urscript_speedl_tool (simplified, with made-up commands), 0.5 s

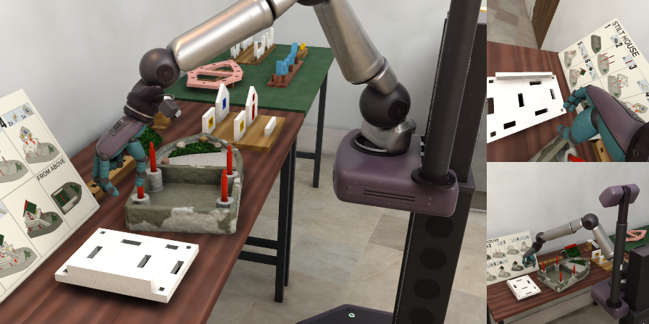R -225 481 903, 10 99 7, -87 12 -47, 35, tips 15 22 124, 23 72 125, 7 72 125, -10 40 66, -21 39 60. Camera 635, 0 43 90, 100 -1 0

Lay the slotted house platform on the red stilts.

speedl(in_tool([0.113, 0.085, 0.037, 0.07, -0.10, -0.70]), a=5)
rq_move(161)
set_thumb([0.000, 0.000, 0.000])
set_index([0.000, 0.000, 0.000])
set_middle([0.000, 0.000, 0.000])
set_ring([0.000, 0.000, 0.000])
set_little([0.000, 0.000, 0.000])
